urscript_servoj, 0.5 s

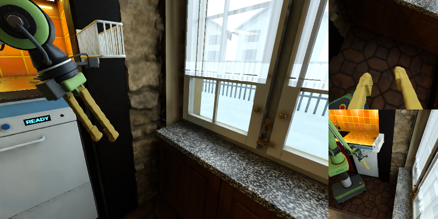R joints 55 10 150 5 68 -43, 357 -407 910, 27 -25 -93, -25 -95 19, 40. Torso joints 233. Camera 40 -604 1094, 94 12 -33, 13 -99 -1
servoj([0.9570, 0.1828, 2.6254, 0.0915, 1.1907, -0.7513])
rq_move(150)
set_torso([0.233])

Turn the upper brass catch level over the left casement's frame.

servoj([1.0729, 0.3902, 2.7025, 0.1973, 1.0023, -0.7879])
